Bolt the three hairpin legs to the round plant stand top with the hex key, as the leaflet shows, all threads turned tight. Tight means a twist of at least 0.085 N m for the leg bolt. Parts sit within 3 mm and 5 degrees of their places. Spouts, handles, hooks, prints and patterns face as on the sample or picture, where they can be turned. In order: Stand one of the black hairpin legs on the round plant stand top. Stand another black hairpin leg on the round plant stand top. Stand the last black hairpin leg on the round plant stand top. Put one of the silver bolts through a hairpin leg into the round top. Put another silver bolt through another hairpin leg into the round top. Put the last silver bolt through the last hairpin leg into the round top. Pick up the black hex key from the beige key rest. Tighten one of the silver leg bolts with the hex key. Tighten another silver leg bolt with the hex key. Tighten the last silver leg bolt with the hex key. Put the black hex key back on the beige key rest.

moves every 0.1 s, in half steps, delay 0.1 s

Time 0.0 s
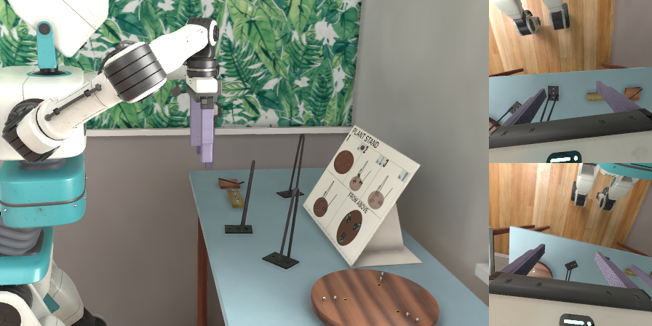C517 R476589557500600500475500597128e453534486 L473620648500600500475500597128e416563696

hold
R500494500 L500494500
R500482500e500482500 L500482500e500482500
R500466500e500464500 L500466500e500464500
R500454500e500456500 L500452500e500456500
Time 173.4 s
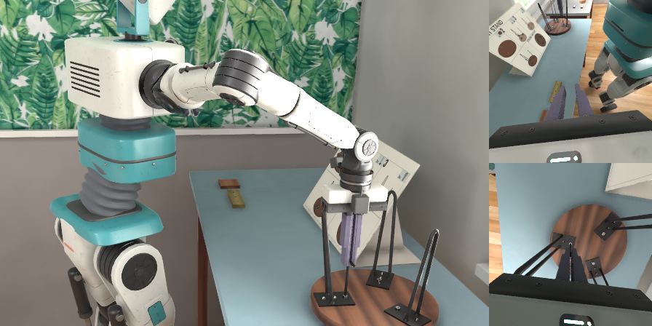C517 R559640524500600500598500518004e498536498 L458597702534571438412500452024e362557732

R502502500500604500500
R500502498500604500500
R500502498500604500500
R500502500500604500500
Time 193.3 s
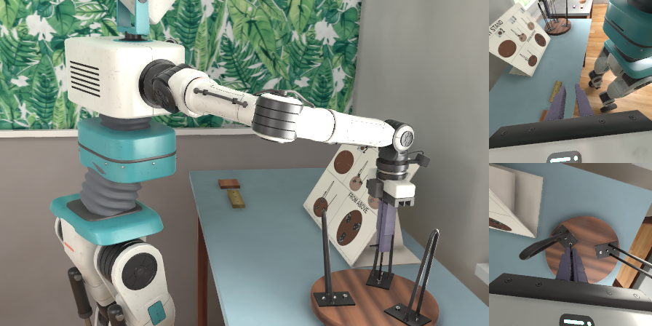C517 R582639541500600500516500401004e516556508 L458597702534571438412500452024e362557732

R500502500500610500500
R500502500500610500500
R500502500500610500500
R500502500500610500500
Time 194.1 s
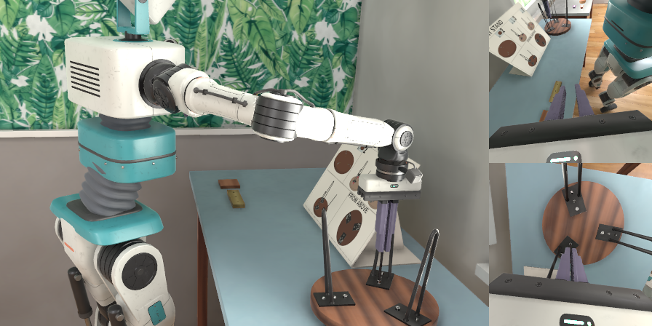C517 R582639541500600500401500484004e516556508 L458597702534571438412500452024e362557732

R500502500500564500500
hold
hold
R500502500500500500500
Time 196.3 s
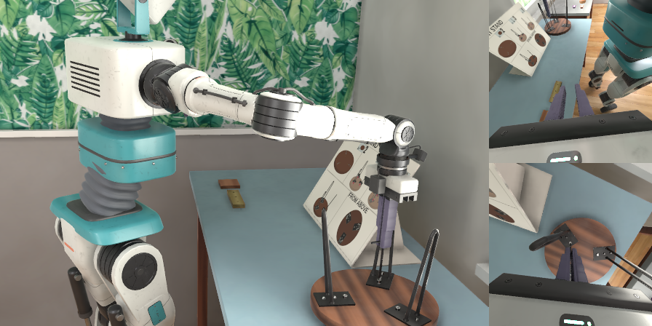C517 R582636541500600500548500412004e516555508 L458597702534571438412500452024e362557732

R500500502500390500500
R500500500500388500500
R500502500500388500500
R500502500500390500500
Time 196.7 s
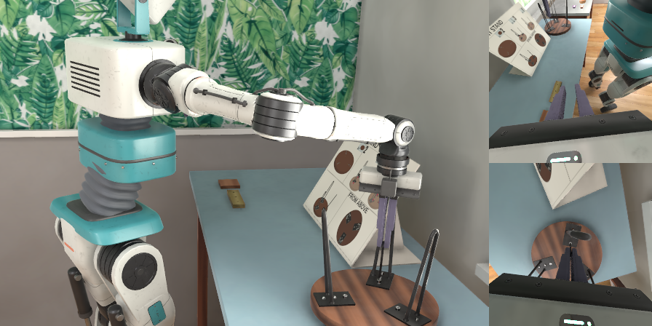C517 R582636541500600500597500478004e516556508 L458597702534571438412500452024e362557732

R498500500500390500500
R498500500500390500500
R500500500500390500500
R500500500500390500500
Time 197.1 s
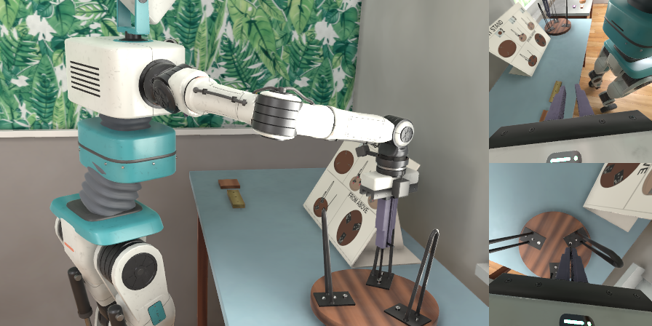C517 R582637541500600500582500557004e516555508 L458597702534571438412500452024e362557732

R500500500500390500500
R500500500500390500500
R500500500500390500500
R498500498498396500500
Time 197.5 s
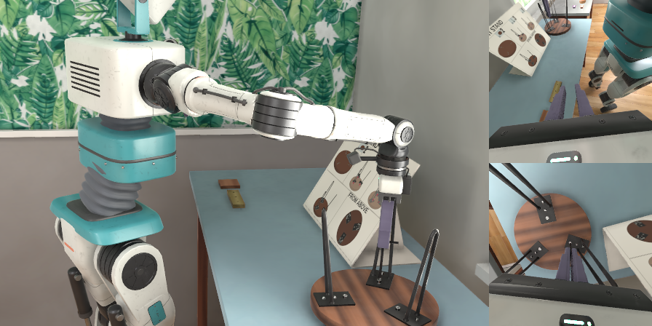C517 R582637541500600500523499597004e516555508 L458597702534571438412500452024e362557732

R500500498498436500500
R500500500500478500500
hold
hold
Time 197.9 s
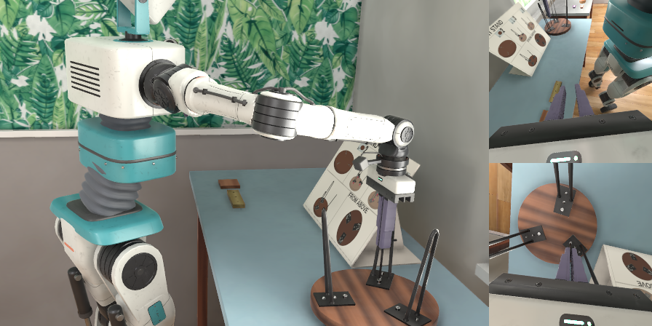C517 R582637541500600500473500596004e516555508 L458597702534571438412500452024e362557732

R500506500
R500510500
R498512500
R500510500500506500500
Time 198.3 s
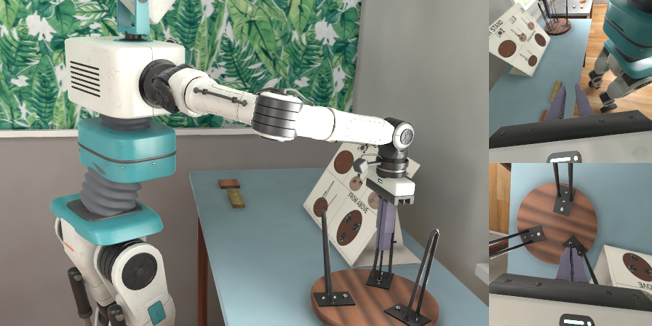C517 R582638541500600500474500596004e516556508 L458597702534571438412500452024e362557732

R500506500500532500500
R500502500500562500500
R500502500500586500500
R500502500500602500500
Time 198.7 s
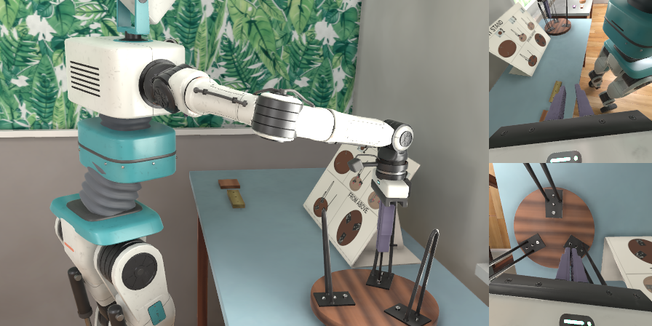C517 R582639541500600500506500600004e516556508 L458597702534571438412500452024e362557732

R500502500500610500500
R500502500500610500500
R500502500500610500500
R500502500500610500500
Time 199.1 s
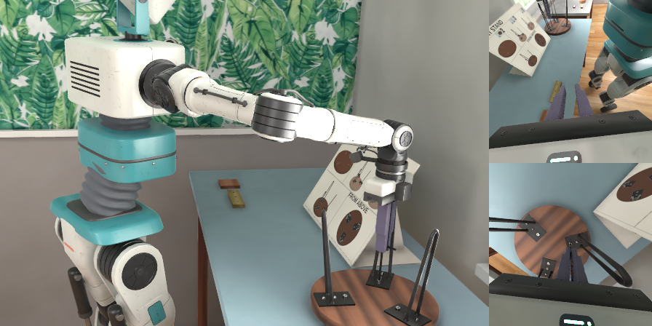C517 R582639541500600500577500563004e516556508 L458597702534571438412500452024e362557732

R500502500500610500500
R502502500500610500500
R502502500500610500500
R500502500500610500500
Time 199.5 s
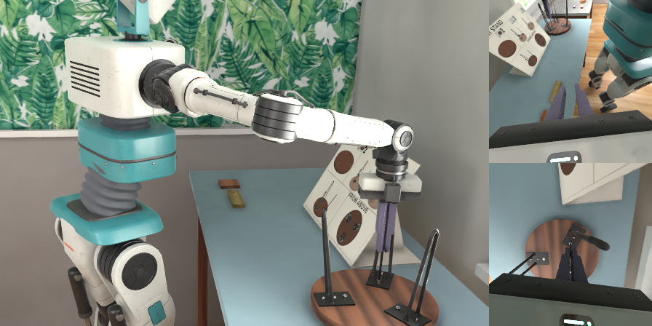C517 R582639541500600500599500485004e516557508 L458597702534571438412500452024e362557732

R500502500500610500500
R500502500500610500500
R500504500500612500500
R500504500500612500500
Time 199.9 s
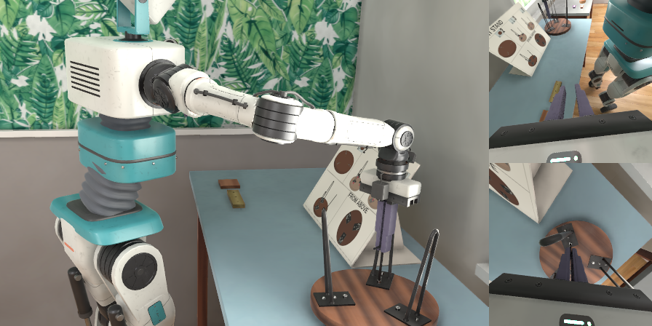C517 R582639541500600500555500417004e516557509 L458597702534571438412500452024e362557732

R500504500500610500500
R500504500500610500500
R500504500500610500500
R500504500500610500500
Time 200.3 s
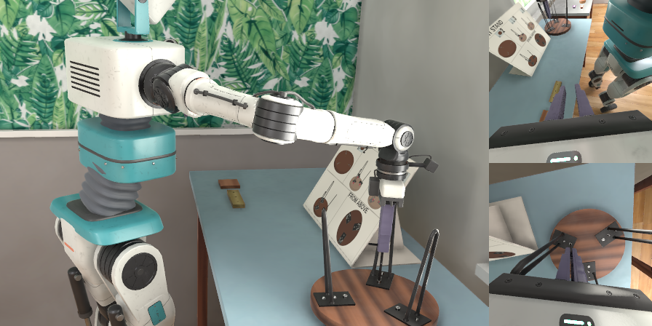C517 R582639541500600500475500403004e516557509 L458597702534571438412500452024e362557732

R500504500500610500500
R500504500500610500500
R500504500500610500500
R500504500500610500500
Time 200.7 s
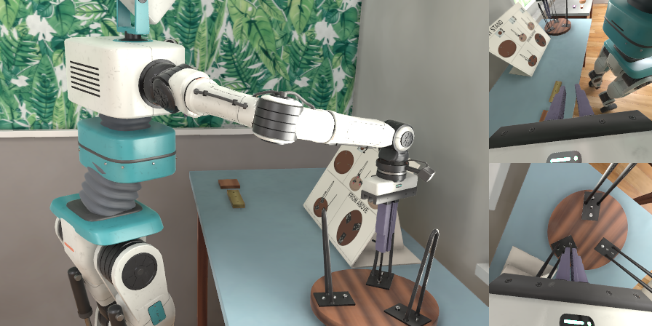C517 R582639541500600500411500454004e516557509 L458597702534571438412500452024e362557732

R500504500500610500500
R500504500500604500500
R500504500500564500500
R500504500500522500500
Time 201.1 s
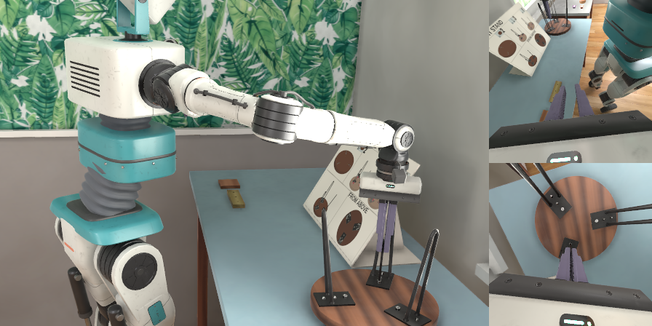C517 R582639541500600500404500529004e516557509 L458597702534571438412500452024e362557732

hold
hold
R500492500500496500500
R500482500500490500500
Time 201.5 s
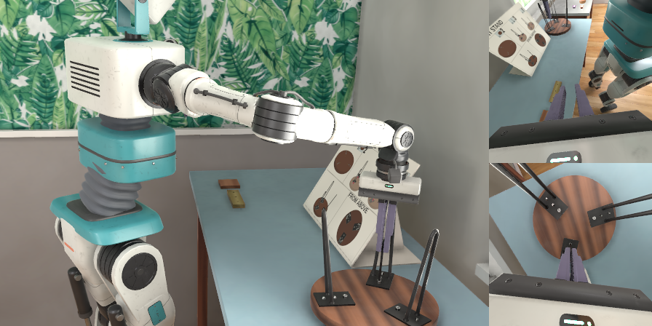C517 R582639541500600500406500533004e516557508 L458597702534571438412500452024e362557732

R500482500500468500500
R500492500500440500500
R502498500500414500500
R502500500500398500500
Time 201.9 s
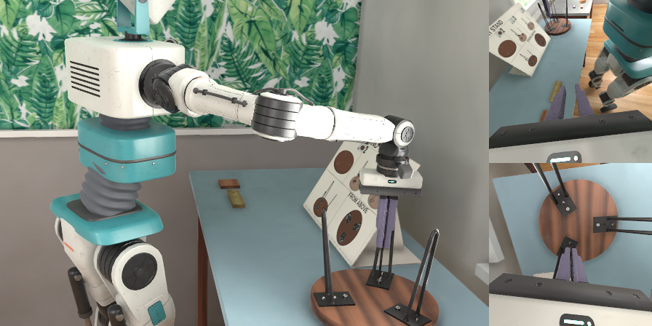C517 R582637541500600500400500500004e516556508 L458597702534571438412500452024e362557732

R500500500502392500500
R500500500502390500500
R502500500500390498500
R502500500500390498500
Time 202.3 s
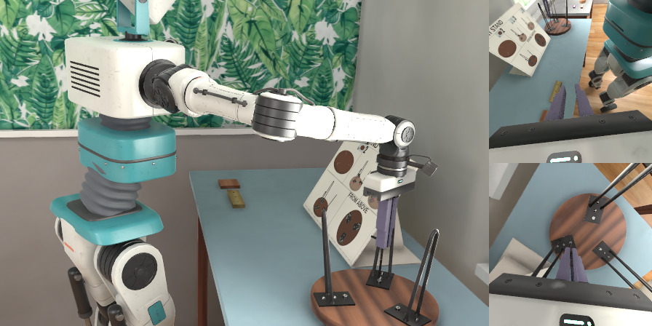C517 R582637541500600500432500427004e516556508 L458597702534571438412500452024e362557732

R500500500500390500500
R500500500500390500500
R500500502500390500500
R500500500500390500500
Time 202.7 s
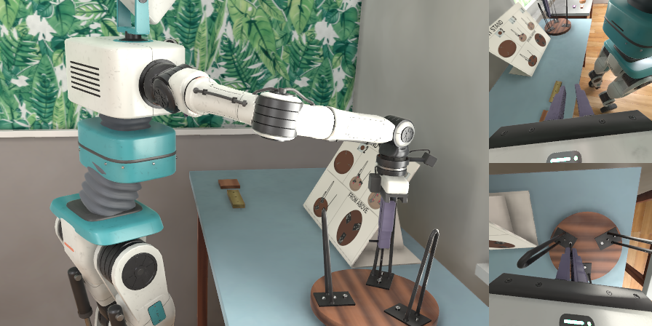C517 R582637541500600500508500400004e516556508 L458597702534571438412500452024e362557732

R500500500500390500500
R500500500500390500500
R500500502500388500500
R500500500500388500500
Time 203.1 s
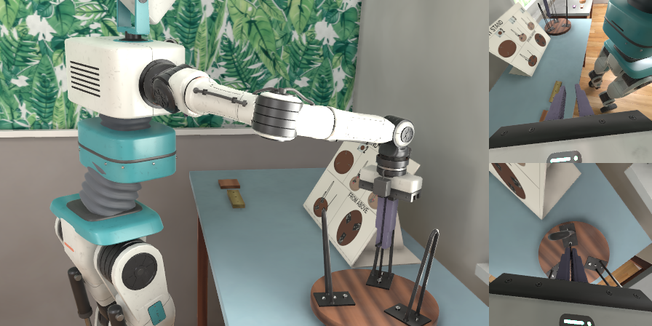C517 R582637541500600500580500440004e516556508 L458597702534571438412500452024e362557732

R500502500500390500500
R500500500500390500500
R498500500500390500500
R498500500500390500500
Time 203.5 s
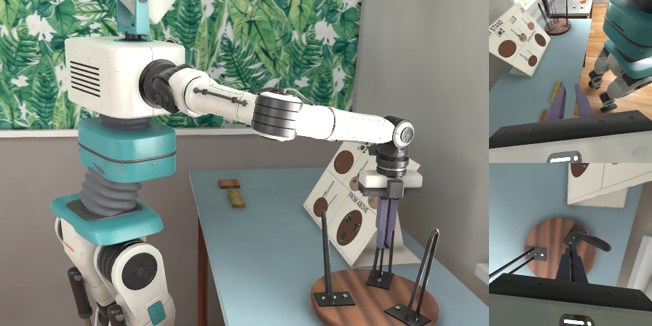C517 R582637541500600500598500519004e516555508 L458597702534571438412500452024e362557732

R498502500500390502500
R500500500500390500500
R500500500500390500500
R500500498498390500500
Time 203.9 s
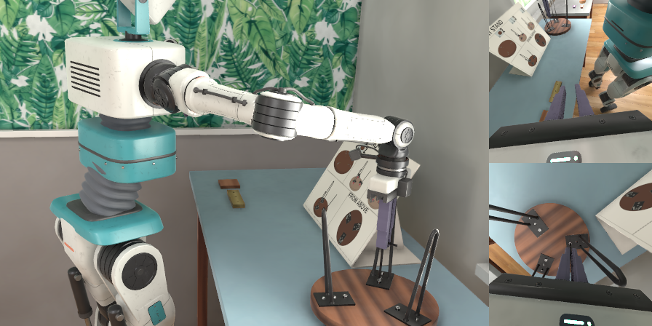C517 R582637541500600501560499580004e516555508 L458597702534571438412500452024e362557732

R500500500500390500500
R500500500500396500500
R500500498500436500500
R500500500500478500500
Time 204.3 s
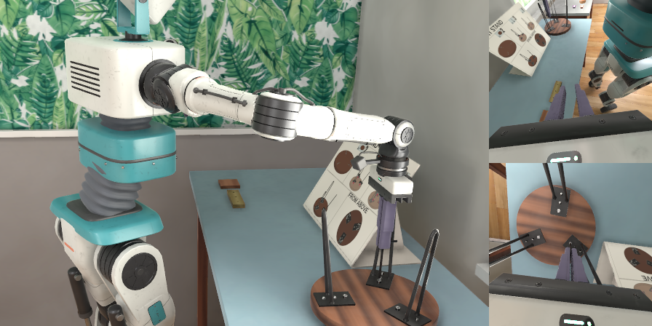C517 R582637541500600500477500597004e516556508 L458597702534571438412500452024e362557732

hold
hold
R500504500
R500510500
R500512500
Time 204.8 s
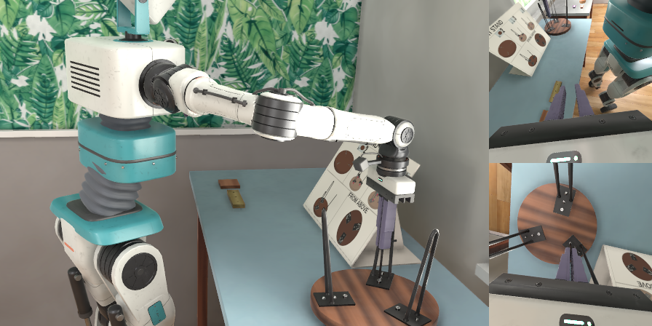C517 R582637541500600500474500596004e516556508 L458597702534571438412500452024e362557732

R500510500500506500500
R500508500500532500500
R500504500500562500500
R500504500500586500500
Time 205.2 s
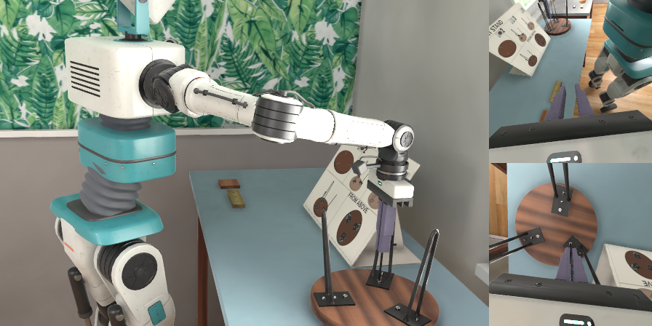C517 R582639541500600500484500599004e516557508 L458597702534571438412500452024e362557732

R500504500500602500500
R500504500500610500500
R500504502500612500500
R500504502500610500500
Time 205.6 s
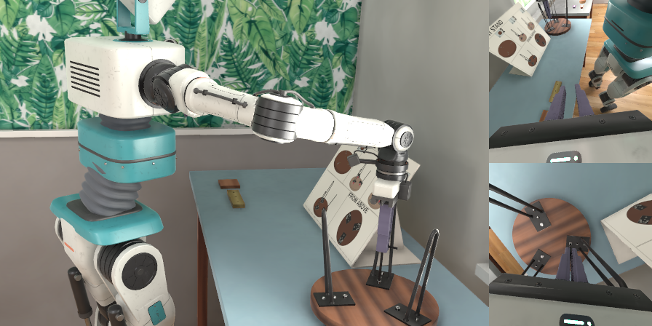C517 R582639541500600500554500584004e516557508 L458597702534571438412500452024e362557732

R500504500500610500500
R500504500500612500500
R500504500500612500500
R500504500500610500500
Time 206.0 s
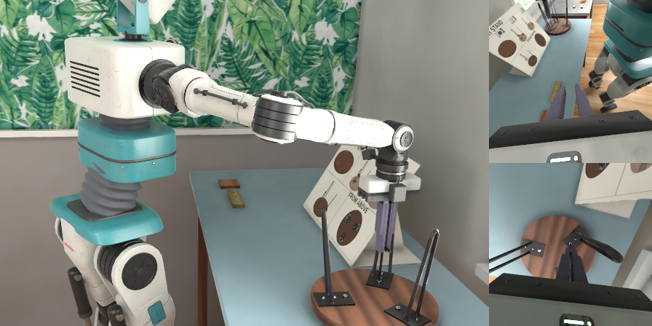C517 R582639541500600500599500516004e516557508 L458597702534571438412500452024e362557732

R500504500500610500500
R500504500500612500500
R502504500500612500500
R502504500500610500500
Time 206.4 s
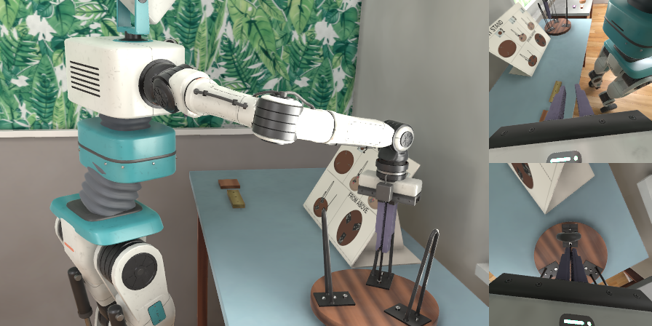C517 R582639541500600500584500446004e516557508 L458597702534571438412500452024e362557732

R500504500500610500500
R500504500500610498500
R500504500500610498500
R500504500500612500500
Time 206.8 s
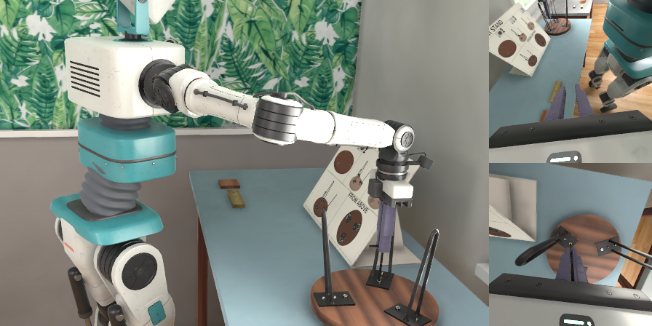C517 R582639541500600500506500400004e516557509 L458597702534571438412500452024e362557732

R502504500500612500500
R500504500500610500500
R500504500500610500500
R500504500500612500500
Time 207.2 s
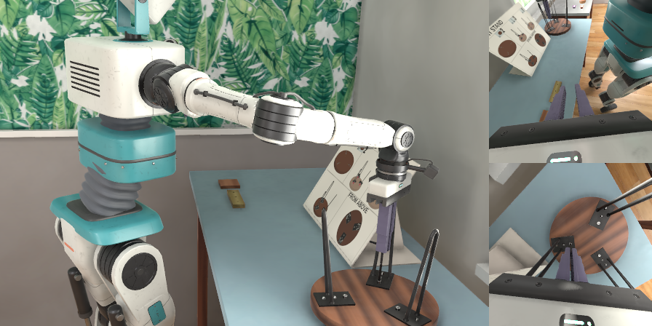C517 R582639541500600500430500429004e516558509 L458597702534571438412500452024e362557732

R500504500500612500500
R500504500500610498500
R500504500500602498500
R500504500500564500500
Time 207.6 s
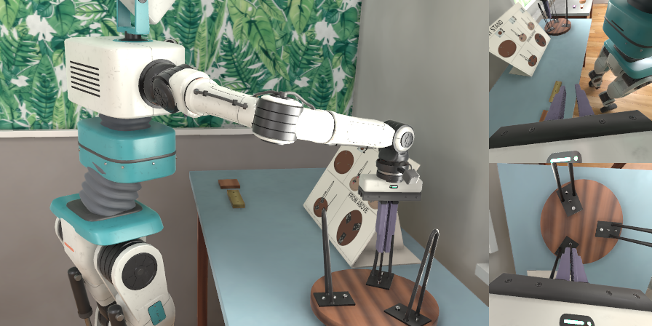C517 R582639541500600500400500494004e516557508 L458597702534571438412500452024e362557732

R500504500500524500500
hold
hold
R500492500500498500500
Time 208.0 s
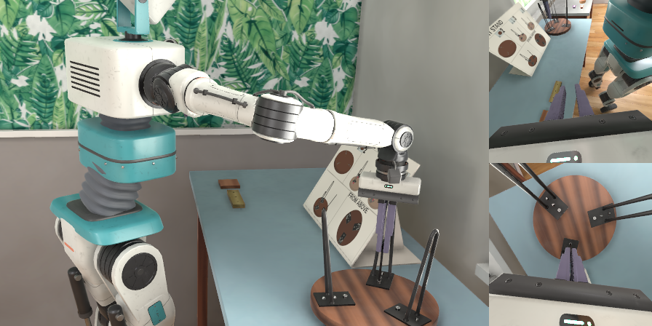C517 R582639541500600500406500533004e516557508 L458597702534571438412500452024e362557732

R500482500500490500500
R500482500500466500500
R500492500500440500500
R500498500500416500500
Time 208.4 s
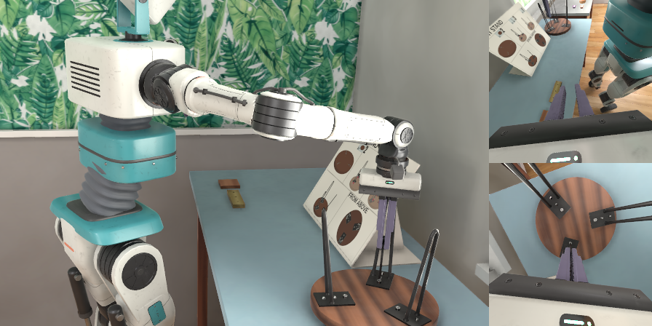C517 R582637541500600500402500522004e516555508 L458597702534571438412500452024e362557732

R502500500500398500500
R502500500500392500500
R500500500500390500500
R500500500500390500500
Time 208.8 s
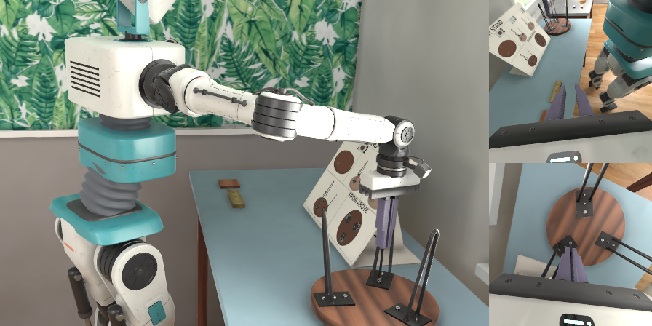C517 R582637541500600500412500452004e516556508 L458597702534571438412500452024e362557732

R500502500500390500500
R502502500500390500500
R502500500500390500500
R500500502500390500500
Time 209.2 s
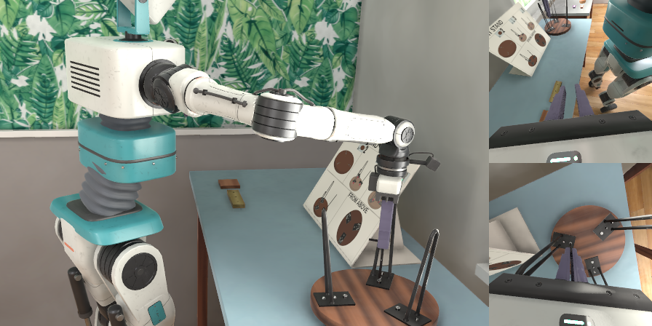C517 R582637541500600500477500403004e516556508 L458597702534571438412500452024e362557732

R500500502500390500500
R500500500500390500500
R500500500500390500500
R498500500500388500500
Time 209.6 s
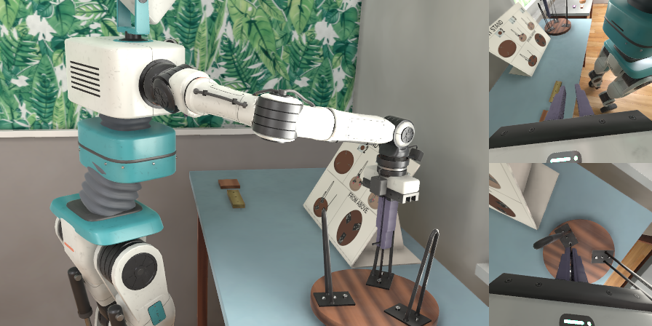C517 R582637541500600500557500418004e516556508 L458597702534571438412500452024e362557732

R498500502500388500500
R500500500500390502500
R500502500500390502500
R500502500500390500500
